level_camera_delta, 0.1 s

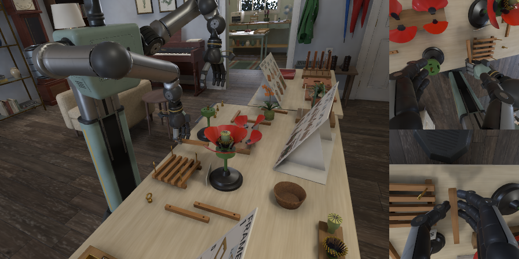R -97 518 877, 4 99 11, 35 -12 93, 10, tips 0 -15 145, 23 13 146, 0 12 147, -23 12 147. L 50 296 960, -14 98 -17, -59 -22 -77, 104, tips 0 63 145, 23 -59 147, 0 -59 147, -23 -59 147. Base. Camera 607, -3 48 88, 100 7 0

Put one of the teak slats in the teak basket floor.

R482451475523510491490t500515494i500493498m500492497r500491497 L471504451484499513485t500494500i500511500m500511500r500511500 B500500500
